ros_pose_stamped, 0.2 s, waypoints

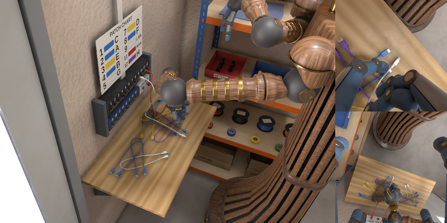R 355 -166 592, -19 15 -97, 43 90 5, 195, tips 0 -110 179, 109 0 179, 0 109 179, -109 0 179. L 553 13 103, -32 4 -95, -95 5 32, 0, tips 0 -21 146, 19 0 179, 0 24 104, -20 0 179. Base. Camera 266 1226 1254, 22 -72 -66, -94 -34 5
right_pose: {position: {x: 0.3555, y: -0.1658, z: 0.5921}, orientation: {x: -0.218, y: -0.968, z: -0.051, w: 0.112}}
right_gripper: {position: 0.1954}
right_thumb: {thumb_x: 0.0000, thumb_y: -0.1097, thumb_z: 0.1789}
right_index: {index_x: 0.1094, index_y: 0.0000, index_z: 0.1790}
right_middle: {middle_x: 0.0000, middle_y: 0.1095, middle_z: 0.1790}
right_ring: {ring_x: -0.1094, ring_y: 0.0000, ring_z: 0.1790}
left_pose: {position: {x: 0.5527, y: 0.0128, z: 0.1031}, orientation: {x: 0.677, y: -0.718, z: -0.124, w: 0.104}}
left_gripper: {position: 0.0000}
left_thumb: {thumb_x: 0.0000, thumb_y: -0.0213, thumb_z: 0.1459}
left_index: {index_x: 0.0195, index_y: -0.0004, index_z: 0.1787}
left_middle: {middle_x: 0.0000, middle_y: 0.0242, middle_z: 0.1045}
left_ring: {ring_x: -0.0196, ring_y: 0.0002, ring_z: 0.1787}
base: {forward: 0.0000, left: 0.0000, turn_left: 0.000}

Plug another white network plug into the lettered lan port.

right_pose: {position: {x: 0.3554, y: -0.1656, z: 0.5921}, orientation: {x: -0.218, y: -0.968, z: -0.051, w: 0.112}}
right_thumb: {thumb_x: 0.0000, thumb_y: -0.1096, thumb_z: 0.1789}
right_middle: {middle_x: 0.0000, middle_y: 0.1094, middle_z: 0.1790}
left_pose: {position: {x: 0.5394, y: 0.0143, z: 0.0774}, orientation: {x: 0.658, y: -0.736, z: -0.125, w: 0.098}}
left_thumb: {thumb_x: 0.0000, thumb_y: -0.0259, thumb_z: 0.1400}
left_index: {index_x: 0.0194, index_y: -0.0004, index_z: 0.1787}
left_middle: {middle_x: 0.0000, middle_y: 0.0252, middle_z: 0.1110}
left_ring: {ring_x: -0.0205, ring_y: 0.0002, ring_z: 0.1785}
